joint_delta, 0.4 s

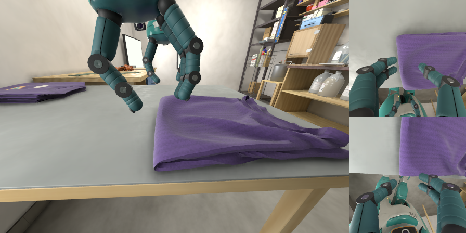R joints 152 18 -104 97 132 -73 151, 324 83 105, -9 -24 -97, 50 -85 16, 45, tips 0 -32 146, 12 31 146, -12 31 147. L joints 116 61 -79 92 -69 88 -19, 513 132 105, -16 -11 -98, 25 -96 7, 45, tips 0 32 145, 12 -31 147, -12 -31 147. Torso joints 385. Base. Head 15 25. Camera 184 24 141, 88 23 -42, 26 -97 0

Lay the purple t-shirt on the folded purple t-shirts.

R502491481479544515582500t500500500i500500500m500500500 L494511500506502499494500t500500500i500500500m500500500 B500500500
